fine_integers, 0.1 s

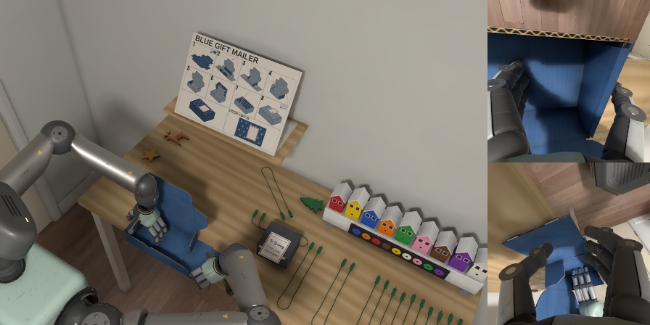R 470 -225 823, 4 46 -88, -95 30 11, 45, tips 0 -33 145, 23 30 147, 0 30 147, -23 30 147. L 508 64 812, 0 18 -98, -2 98 18, 120, tips 0 70 145, 23 -68 147, 0 -67 147, -23 -68 147. Base. Camera -123 -682 2243, 57 32 -75, 52 -85 3
46986,-22505,82256,-16149,22622,5219,4534,0,-3260,14493,2303,3000,14682,0,3043,14657,-2303,3017,14662,50836,6447,81225,-303,31252,2851,11960,0,7004,14520,2303,-6785,14677,0,-6727,14746,-2303,-6821,14724,0,0,0

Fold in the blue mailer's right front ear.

44870,-21761,81778,-16644,23244,4799,4520,0,-3261,14481,2303,3106,14603,0,3074,14664,-2303,3047,14682,50681,6736,79840,-354,31243,3870,12492,0,7018,14511,2303,-6799,14705,0,-7190,14677,-2303,-6609,14746,3,-12,-2
